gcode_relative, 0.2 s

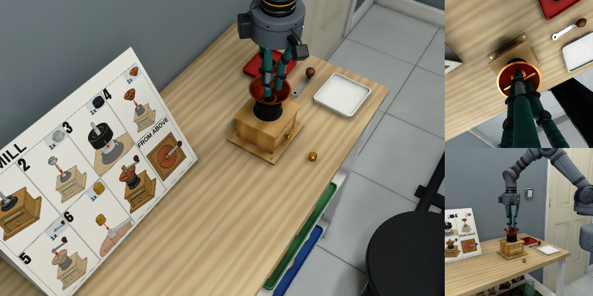R 544 236 165, -1 0 -100, 22 -98 0, 18. Camera 220 864 864, 35 -49 -80, -82 -58 -1

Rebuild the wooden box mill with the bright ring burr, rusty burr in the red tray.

G91 G1 X0.0 Y0.0 Z0.0 A0.0 B0.0 C0.0 S32.7
